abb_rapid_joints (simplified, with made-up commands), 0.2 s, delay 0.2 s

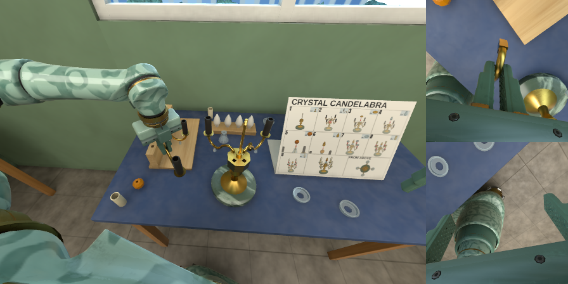R joints 130 71 -112 118 -115 113 -160, 408 -340 280, 0 0 -100, -20 -98 0, 110. L joints 108 65 -104 128 -123 101 89, 388 275 189, 1 3 -100, 83 -55 0, 8. Torso joints 311. Base. Head 21 48. Camera 150 28 565, 63 24 -74, 36 -93 0
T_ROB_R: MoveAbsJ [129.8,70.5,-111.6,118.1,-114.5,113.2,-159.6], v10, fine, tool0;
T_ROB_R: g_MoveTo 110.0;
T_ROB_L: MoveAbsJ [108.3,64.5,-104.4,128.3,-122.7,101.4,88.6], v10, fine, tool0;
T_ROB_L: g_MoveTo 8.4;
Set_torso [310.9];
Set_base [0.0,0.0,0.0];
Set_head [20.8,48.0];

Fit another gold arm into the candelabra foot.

T_ROB_R: MoveAbsJ [129.8,70.6,-111.6,118.1,-114.5,113.2,-159.7], v10, fine, tool0;
T_ROB_L: MoveAbsJ [111.8,48.0,-101.2,126.6,-115.5,101.0,67.3], v400, fine, tool0;
T_ROB_L: g_MoveTo 0.4;
Set_base [-0.1,0.1,0.0];
